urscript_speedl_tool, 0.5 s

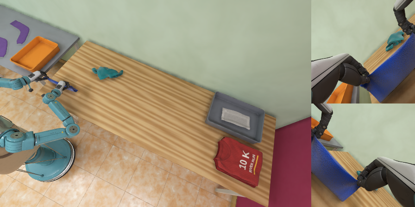R -647 1164 701, 12 88 45, 23 -47 85, 0, tips 15 40 124, 22 52 125, 5 43 121. L -841 1164 780, 23 88 41, -43 47 -77, 0, tips 16 -38 126, 23 -53 127, 3 -51 126. Base. Camera 1296, 7 90 44, 100 -8 0

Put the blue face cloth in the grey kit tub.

speedl(in_tool([-0.004, 0.023, -0.008, -0.03, 0.01, 0.00]), a=5) # right
rq_move(255) # right
set_thumb([0.000, 0.000, 0.000]) # right
set_index([0.000, 0.000, 0.000]) # right
set_middle([0.000, 0.000, 0.000]) # right
speedl(in_tool([-0.001, -0.025, -0.006, 0.02, 0.00, 0.01]), a=5) # left
rq_move(255) # left
set_thumb([0.000, 0.000, 0.000]) # left
set_index([0.000, 0.000, 0.000]) # left
set_middle([0.000, 0.000, 0.000]) # left
set_base([0.000, 0.000, 0.000])
